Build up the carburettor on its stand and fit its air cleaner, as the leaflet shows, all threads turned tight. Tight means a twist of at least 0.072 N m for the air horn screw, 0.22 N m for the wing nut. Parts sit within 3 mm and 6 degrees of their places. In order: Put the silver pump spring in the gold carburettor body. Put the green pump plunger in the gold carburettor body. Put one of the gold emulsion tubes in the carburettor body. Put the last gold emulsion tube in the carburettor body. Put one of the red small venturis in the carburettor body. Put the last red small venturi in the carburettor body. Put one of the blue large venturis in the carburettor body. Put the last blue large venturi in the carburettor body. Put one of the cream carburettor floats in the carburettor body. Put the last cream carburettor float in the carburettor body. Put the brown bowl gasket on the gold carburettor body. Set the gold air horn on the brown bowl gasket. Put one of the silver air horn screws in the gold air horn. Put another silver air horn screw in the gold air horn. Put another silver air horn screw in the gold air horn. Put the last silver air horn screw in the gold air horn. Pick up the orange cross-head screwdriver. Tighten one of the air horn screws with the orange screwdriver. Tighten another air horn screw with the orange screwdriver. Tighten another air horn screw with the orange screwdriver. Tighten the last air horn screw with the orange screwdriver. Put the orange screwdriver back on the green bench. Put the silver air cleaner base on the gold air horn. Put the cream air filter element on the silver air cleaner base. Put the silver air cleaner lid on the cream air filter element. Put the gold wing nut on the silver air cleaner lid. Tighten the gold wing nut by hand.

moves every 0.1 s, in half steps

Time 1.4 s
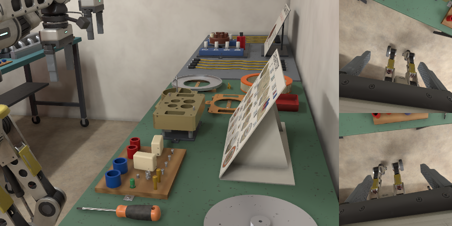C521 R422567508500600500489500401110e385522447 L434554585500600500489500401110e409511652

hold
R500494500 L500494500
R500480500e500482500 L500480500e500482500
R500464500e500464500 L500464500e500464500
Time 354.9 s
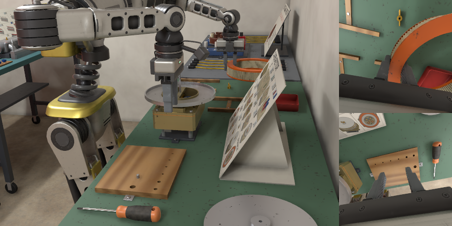C521 R496582475500600500476500403046e434525439 L559604643500600500597500476024e499530678

L436454430
L436456430
L435456431
L435454431
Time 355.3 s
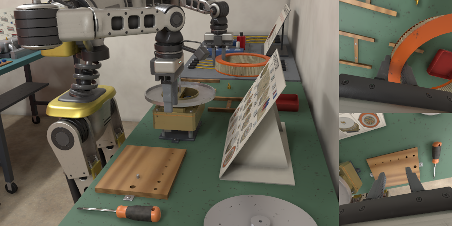C521 R496582475500600500476500403046e434524439 L545594628500600500597500476024e497527680

L435456431
L436456430
L436456430e521478481
L436456430e526472475
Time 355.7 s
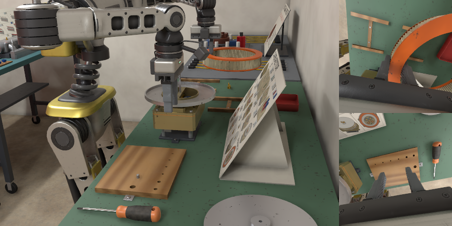C521 R496582475500600500476500403046e434524439 L531584613500600500597500476024e500524677

L435460431e532472464
L433462430e536470460
L433466430e539468449
L433470427e541466441
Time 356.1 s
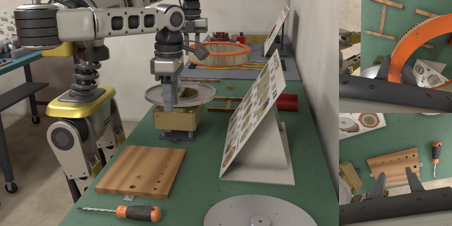C521 R496582475500600500476500403046e434524439 L516575597500600501597500476024e508517668

L432472426e543466429
L432476426e540462419
L432482426e536460408
L430490424e531464399
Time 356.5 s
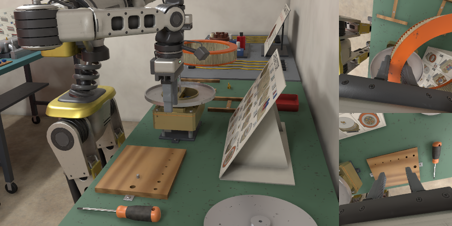C521 R496582475500600500476500403046e434524439 L501570580500600501597500476024e517508650

L428496423e526470389
L430500424e517474385
L432504429e507478387
L446522443e502492406
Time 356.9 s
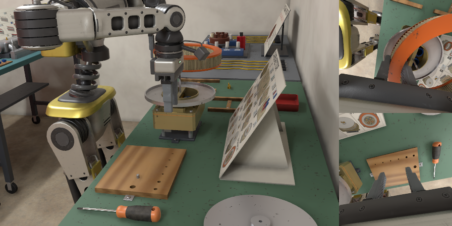C521 R496582475500600500476500403046e434524439 L485571564500600501597500476024e521502625

L465542461
L484554479
L495560493
L500558500
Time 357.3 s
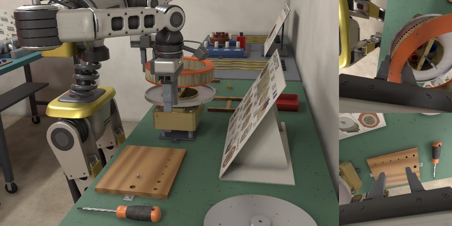C521 R496582475500600500476500403046e434525439 L480582558499600500597501476024e523507613

L502548501
L502528501
hold
L500500500
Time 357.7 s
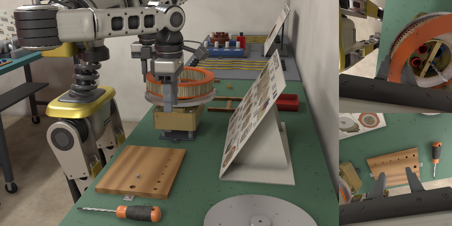C521 R496582475500600500476500403046e433525439 L480589558499600500597501476024e524511611

hold
L500500500
L500510500498500499500
L497522500497500497500
L499516502497500497500
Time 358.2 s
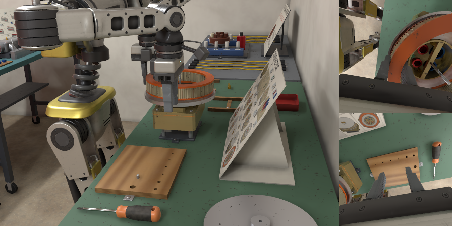C521 R496582475500600500476500403046e433525439 L480592558500600499597500476024e524512611

L500504500
hold
hold
hold
L500502500
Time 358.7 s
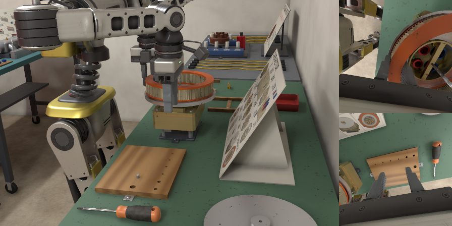C521 R496582475500600500476500403046e433525439 L480592558500600498597499476024e524513611

L500508500
L500510500
L500510500
L500510500
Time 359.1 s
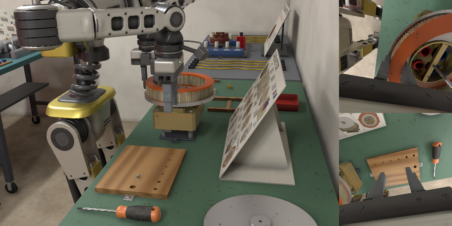C521 R496582475500600500476500403046e433525439 L480595558501600498597499476024e524514610

hold
hold
hold
R514512480498506499500 L500502500500500503510
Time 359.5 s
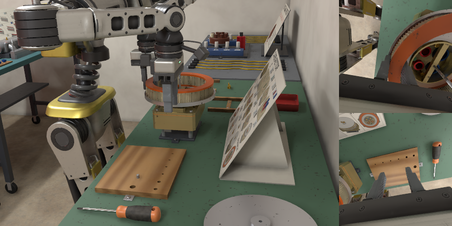C521 R496582474500600500476500403046e434525439 L480595558501600498597499476024e524514609

R530526457497510495503 L500498500
R544538440496514492500 L502474501
R551542428496518492500 L503448503500502500500
R554546425495520491500 L511434515500510500500
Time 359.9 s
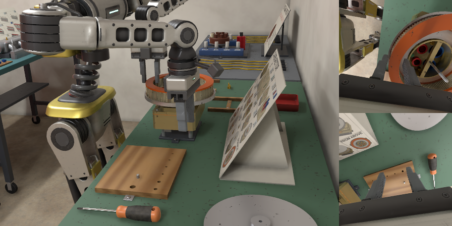C521 R506591460505600497464499407049e435527439 L480588559500600498597500474034e524511612

R555546424495520491500 L524434530500520500500e492462566
R557546425495518491500 L542458553500534500500
R558546423495518491500 L557484570501548498500
R556544422495520491503 L563496578503554500500
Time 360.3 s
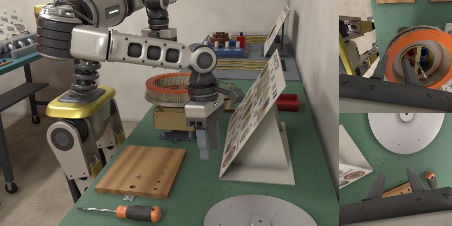C521 R519601443510599493451499413049e442530440 L491580572500600498585499448034e522508632

R555544424493520489500e546510510 L563496580503554500500
R555546424493520489500 L563496580500554500500
R556544422495520491500 L565498579500554500500
R558544423495520491500 L565498579501554498500
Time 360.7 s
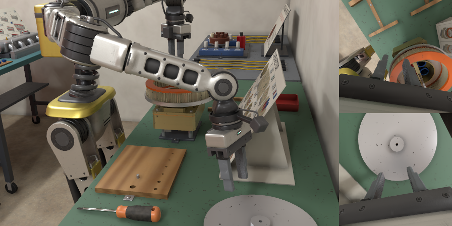C521 R531611426515598487438499422052e453534444 L505579590499600498557499418034e514515659

R554544428495518491500 L563496578501556498500e441520584
R540540445494514492500 L563496578501556498500
R526534465497508495500 L565496579501554498500
R515520484498504496500 L565496579503554500500
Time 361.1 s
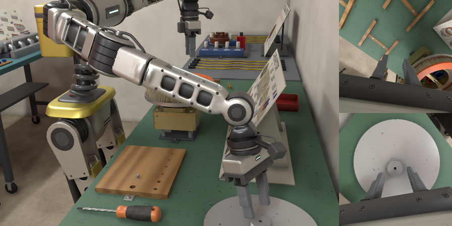C521 R539620416518597483431500427052e465542451 L518578607499600499520499402034e501520676

L563496578501556498500
L563496578501556498500
L560500572503552497500
L540516549501534498500
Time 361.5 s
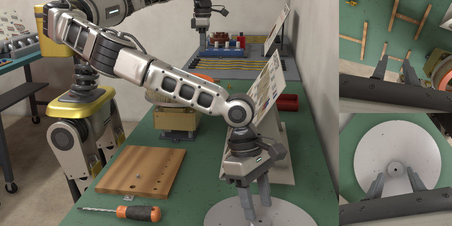C521 R539620416519597482431500428052e466543452 L531578624500600499481499402034e491525683

L519528524501518498500
L506522508
hold
hold
hold
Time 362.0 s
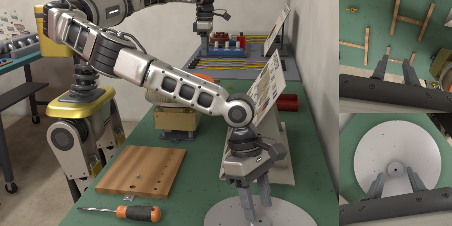C521 R539620416519597482431500428052e466543452 L533582626500600500476500403034e490526684

hold
R501512498
R504526495
R504532495
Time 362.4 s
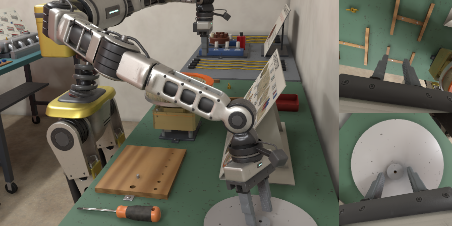C521 R540623415519597482431500428052e468545453 L533582626500600500476500403034e490526684

R504528498
R503516500
hold
hold
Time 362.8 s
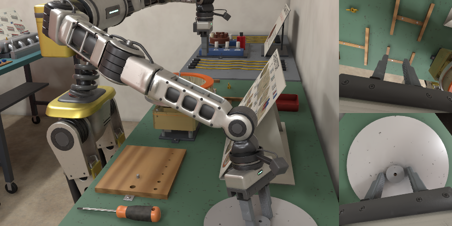C521 R540626415519597482431500428052e470548456 L533582625500600500476500403034e490526684

R500500500500500500470
hold
hold
hold
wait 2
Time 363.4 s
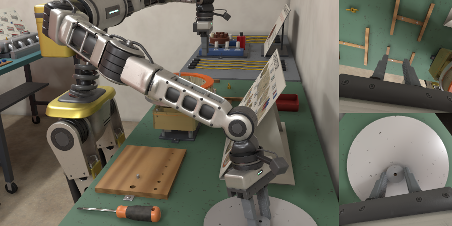C521 R540626415519597482431500428039e470548456 L533582625500600500476500403034e490526684

R500488500
R500474500
R501454498
R497438503
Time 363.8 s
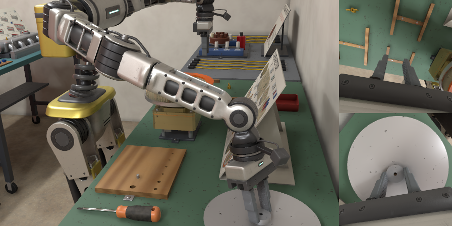C521 R540620415518597482431500428037e468544454 L533582625500600500476500403034e490526684

R486426517
R468426533
R450440552
R438454566 L500500500
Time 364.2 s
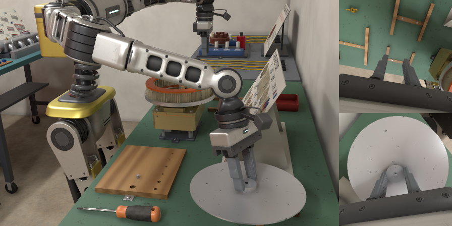C521 R532606424519596482431500428037e455533445 L533582625500600500476500403034e490526684

R434462570
R436464572
R441464575
R445462579
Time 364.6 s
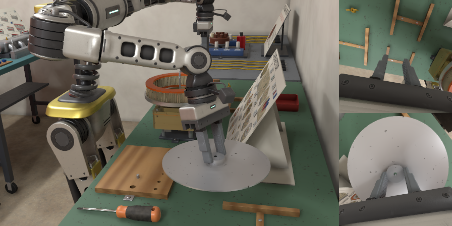C521 R518598440519596482431500428037e439529439 L533582625500600500476500403034e491526684

R454462584
R462462588e483486499
R470462590e497486500
R476462592e509486502
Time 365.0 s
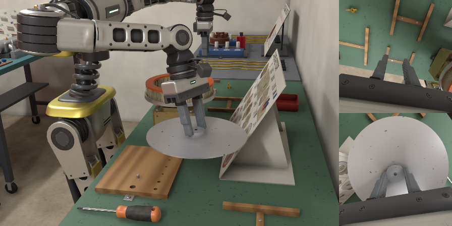C521 R509590459519596482431500428037e434527439 L533582625500600500476500403034e491526684

R482462594e525484505
R488462596
R494464599
R498464597
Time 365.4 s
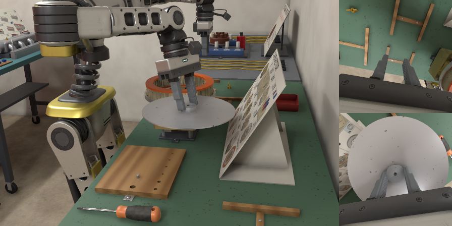C521 R507582480519597482431500428037e442523440 L533582625500600500476500403034e491526684

R498466597
R497468598e573468531
R498470597e576466539
R500474598e578470546
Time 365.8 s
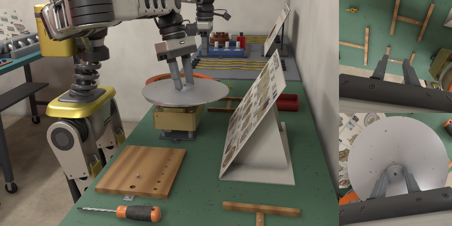C521 R506575501519597482431500428037e458517447 L533582625500600500476500403034e491526684

R498478600e579474555
R498480600e577474563
R500484601e575476572
R497490601e572480580
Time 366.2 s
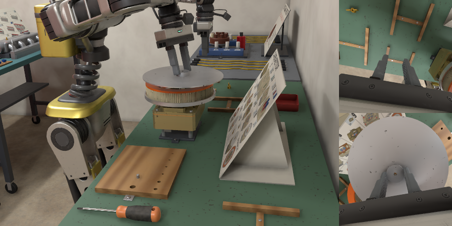C521 R505572524519597482431500428037e475511462 L533582625500600500476500403034e491526684

R497494601e565484585
R498498600e559488589
R498498600e550490593
R498500594
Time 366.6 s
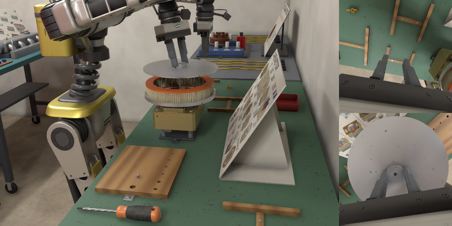C521 R505572546518597482431500428037e489508482 L533582625500600500476500403034e491526684

R499514564
R500524531
R500518510
hold
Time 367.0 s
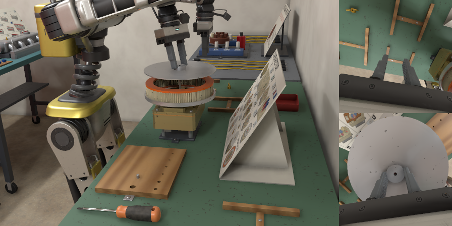C521 R505576553519597482431500428037e493510491 L533582625500600500476500403034e491526684

hold
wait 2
R500500500498500499500
hold
R500504500
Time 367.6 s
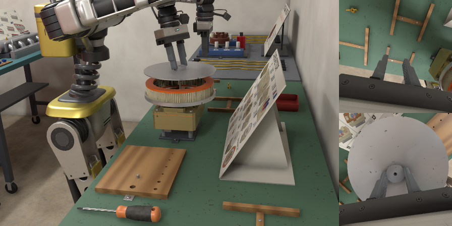C521 R505576553519596482431500428037e493510492 L533582625500600500476500403034e490526684

R498508499
R497510500
R500508500
R500508500
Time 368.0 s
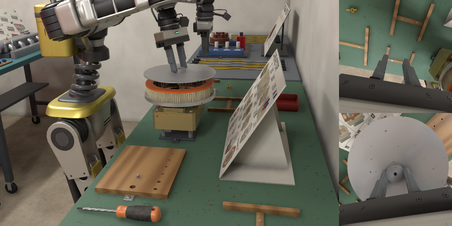C521 R504578553519596482431500428037e493511492 L533582625500600500476500403034e490526684

R500508500
R500510500
R500510500
R500508500
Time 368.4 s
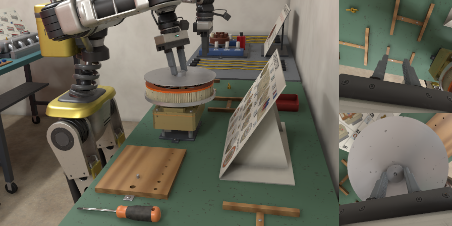C521 R504581553519596482431500428037e494513492 L533582625500600500476500403034e490526684

R500508500
R500510500
R500510500
R500508500
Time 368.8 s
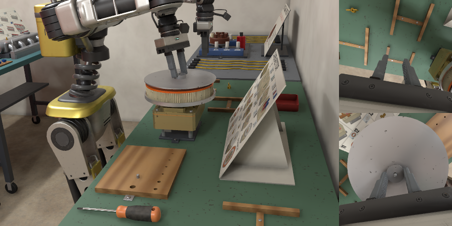C521 R504583553519596482431500428037e494514492 L533582625500600500476500403034e490526684

R500512500
R500498500
hold
hold
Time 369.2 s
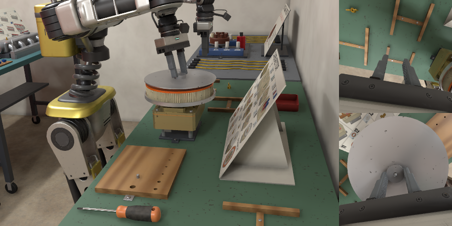C521 R505583553519596482431500428037e494514492 L533582625500600500476500403034e490526684

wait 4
R500500500
R500502500
R500504500
hold
hold
hold
R500504497
R498504499
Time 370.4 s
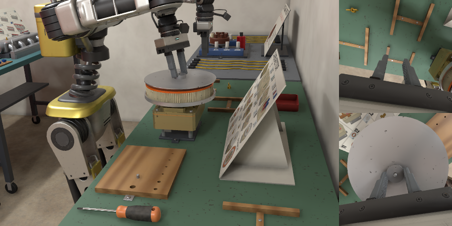C521 R504583553519596482431500428037e494514492 L533582625500600500476500403034e490526684

R499504502
hold
R502504501500500500500
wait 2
R503502500
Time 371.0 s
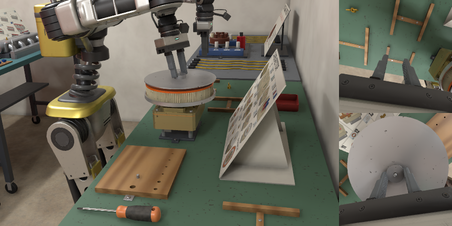C521 R504583553519596481431500428037e494514493 L533582625500600500476500403034e490526684

R504502498
R503502497
R501504496
hold
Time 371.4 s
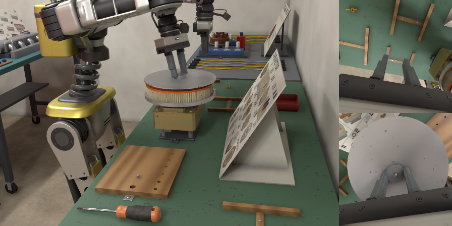C521 R505583553520596482431500428037e494514492 L533582626500600500476500403034e490526684

hold
R498502496
R497504495
R497504497
R498504499
R497506500
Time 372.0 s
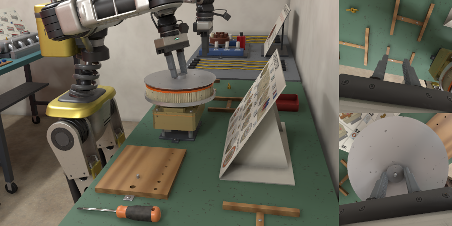C521 R504583553520596482431501428037e494514492 L533582625500600500476500403034e491526684

R496506502
R497506503
R499506504
R501504506
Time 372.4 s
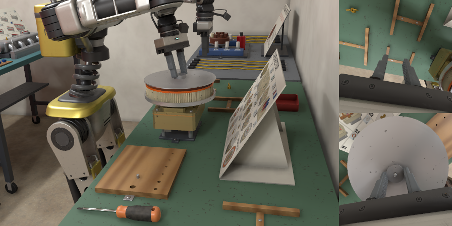C521 R504583553520596481431500428037e494514493 L533582625500600500476500403034e491526684

hold
hold
R500500500
R500502500500500500500
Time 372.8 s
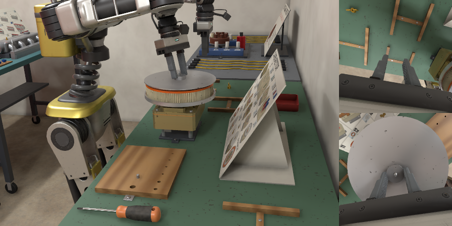C521 R504584553519596481431500428037e494514493 L533582625500600500476500403034e490526684

R501504498
R501504498
R501504498
R503504500
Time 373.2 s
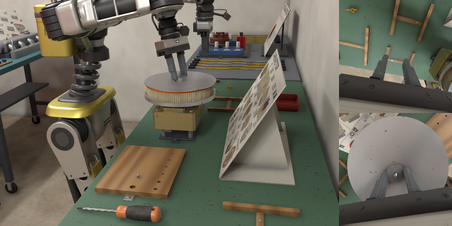C521 R505585553519596482431500428037e495515493 L533582625500600500476500403034e490526684

R501504498
R501506498
hold
hold
hold
R501504498500500500500
hold
R500498500
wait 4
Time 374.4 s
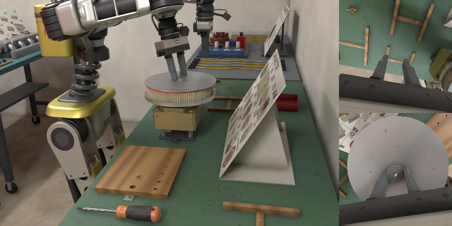C521 R505585553519596482431500428037e495515493 L533582625500600500476500403034e490526684

R500500500500500500513 L513516516500498497503
R500496500 L526532534500494497506
R500474500 L536544550500490497500
R499450494 L544554560499490494503
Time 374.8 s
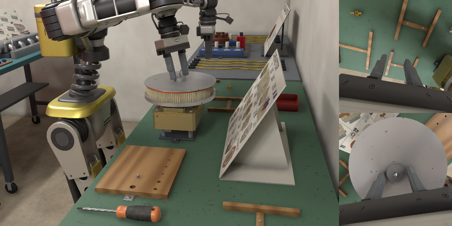C521 R505583553519596482431500428050e494514492 L538588632502600500481500402040e488528685

R495448468502494504500 L547558562498490493500
R492458437503488505500 L546556564499488492504
R490480414504484508500 L547556562501488493500
R488498405505480509500 L547556562499488494504
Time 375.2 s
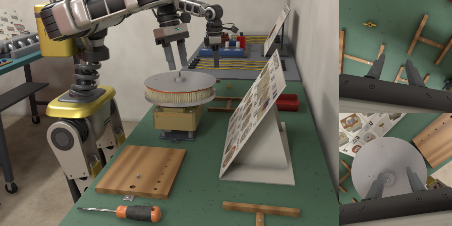C521 R503574540517597485437499423050e487511477 L548601646507600499489500401047e486531687

R489506400505480509500 L549558563499488494500
R487506399504480508500 L549556563501490493503
R487506399502482510500 L547556562501490493500
R487506399504482511500 L544554557501490493500
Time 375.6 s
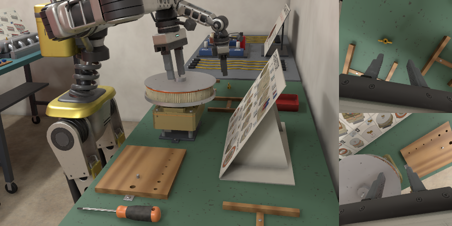C521 R501575518512599491449499414050e470516455 L559614661511599500497500400054e490533685

R489506400505480509500e403518436 L534548544499492494500e523506485
R489506400504480508500 L522536526498494496500
R487504399504480508500 L511518512
R484506399504480511500
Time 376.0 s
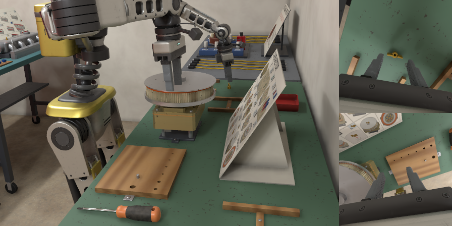C521 R498576496506600497463499407050e448521442 L564622668514599500502500400054e494534682

R486504400505480509500
R489508406504482508500 L500500500
R492522434501488506500
R495532468500492503500
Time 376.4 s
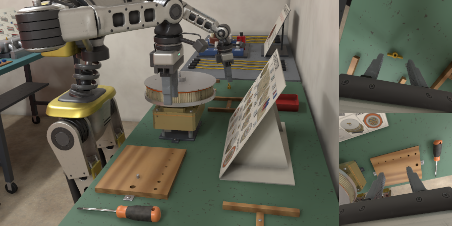C521 R496579476500600500475500403050e434525439 L564622668514599500502500400054e494534682

R499522489
hold
R502500501
hold
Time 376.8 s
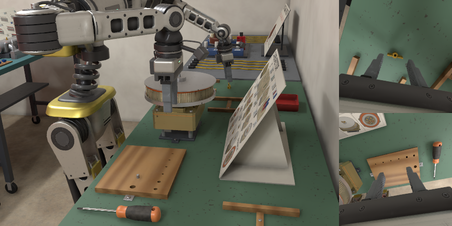C521 R496582475500600500476500403050e433526439 L564622668514599500502500400054e494534682

hold
R500500500
L500508500
L501524498500502500500
